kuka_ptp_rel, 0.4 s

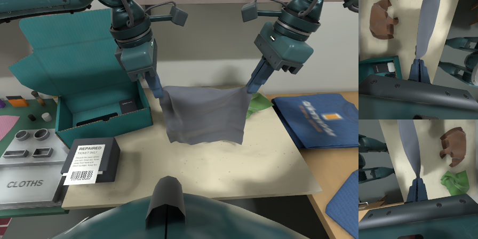R joints 113 54 -100 108 -66 83 -37, 427 -193 250, 0 24 -97, 100 0 0, 2. L joints 108 28 -94 101 -69 79 -17, 426 28 246, 0 -23 -97, -100 -1 0, 2. Torso joints 432. Base. Head -3 48. Camera 108 -4 498, 67 -4 -74, -5 -100 0

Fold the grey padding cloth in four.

R: PTP_REL {A1 1.04, A2 0.90, A3 -1.22, A4 -0.04, A5 0.42, A6 0.00, A7 -1.15}
L: PTP_REL {A1 0.01, A2 1.09, A3 0.05, A4 0.44, A5 0.06, A6 0.30, A7 -0.59}
L: GRIP(5.1)
